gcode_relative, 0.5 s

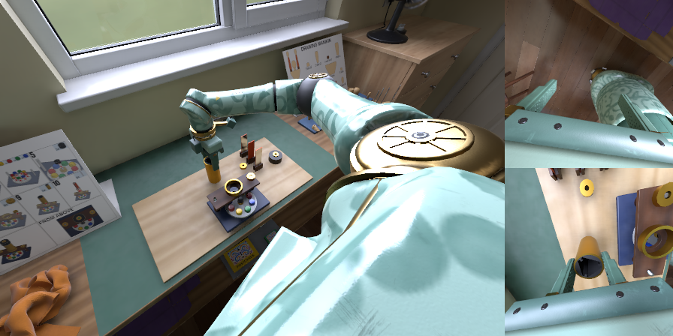R 514 -334 831, 0 1 -100, -98 20 0, 45. L 244 297 673, 0 0 -100, 0 -100 0, 110. Base. Head -52 49. Camera 131 -62 1326, 40 -52 -76, -79 -61 0

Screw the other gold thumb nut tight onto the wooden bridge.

T1 G91 G1 X-0.9 Y0.4 Z-11.1 A0.0 B0.0 C0.0 S37.1
